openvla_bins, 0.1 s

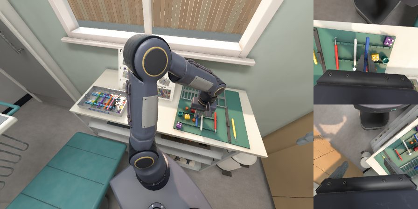R 450 140 286, 0 62 78, -62 -61 49, 110. L 227 62 624, 0 62 79, -96 -21 17, 9. Base. Head 52 52. Camera 621, 0 -62 -78

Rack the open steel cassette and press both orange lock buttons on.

128 128 128 128 128 128 255 105 123 132 128 128 128 14 128 128 128 128 128
